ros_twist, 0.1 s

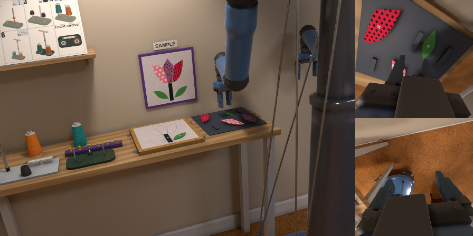R 567 -380 141, 0 0 -100, 0 -100 0, 94. L 551 97 76, 0 0 -100, 28 -96 0, 40. Base. Camera -919 711 614, 91 -22 -35, -28 -96 -10

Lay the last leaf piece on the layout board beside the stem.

right_twist: {linear: {x: 0.000, y: 0.000, z: 0.000}, angular: {x: 0.00, y: 0.00, z: 0.00}}
right_gripper: {position: 0.094}
left_twist: {linear: {x: 0.047, y: -0.087, z: -0.055}, angular: {x: -0.01, y: -0.01, z: 0.29}}
left_gripper: {position: 0.040}
cmd_vel: {linear: {x: 0.000, y: 0.000}, angular: {z: 0.00}}
